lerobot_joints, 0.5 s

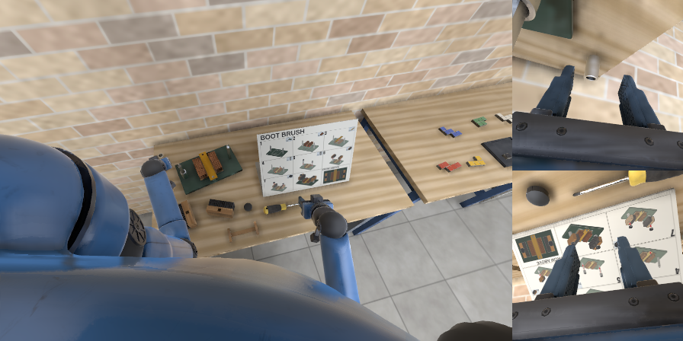R joints -20 -18 123 0 -65 0, 439 -83 146, 60 22 -77, -34 94 0, 48. L joints 44 1 93 -1 -55 3, 445 572 86, 45 46 -76, -72 69 -1, 56. Torso joints 815. Base. Head 17 59. Camera 96 20 875, 49 15 -86, 29 -96 0
{"right_j1.pos": -20.3, "right_j2.pos": -18.0, "right_j3.pos": 122.9, "right_j4.pos": -0.1, "right_j5.pos": -65.1, "right_j6.pos": 0.2, "right_grip.pos": 52, "left_j1.pos": 44.0, "left_j2.pos": 1.4, "left_j3.pos": 93.5, "left_j4.pos": -1.0, "left_j5.pos": -54.8, "left_j6.pos": 2.6, "left_grip.pos": 60, "t1.pos": 814.9, "forward.pos": 0.0, "left.pos": 0.0, "turn_left.pos": 0.0, "pan.pos": 16.7, "tilt.pos": 59.4}

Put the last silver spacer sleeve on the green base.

{"right_j1.pos": -20.3, "right_j2.pos": -18.0, "right_j3.pos": 122.9, "right_j4.pos": -0.2, "right_j5.pos": -65.1, "right_j6.pos": 0.2, "right_grip.pos": 52, "left_j1.pos": 42.7, "left_j2.pos": 10.8, "left_j3.pos": 81.8, "left_j4.pos": -5.3, "left_j5.pos": -53.2, "left_j6.pos": 8.5, "left_grip.pos": 60, "t1.pos": 814.9, "forward.pos": 0.0, "left.pos": 0.1, "turn_left.pos": 0.0, "pan.pos": 16.7, "tilt.pos": 59.4}
